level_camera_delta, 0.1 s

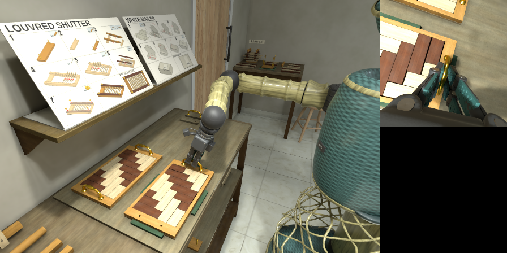R 14 567 760, -31 94 16, 45 0 90, 12. Camera 634, 0 47 88, 100 0 0

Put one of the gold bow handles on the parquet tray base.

R500500500500500500489
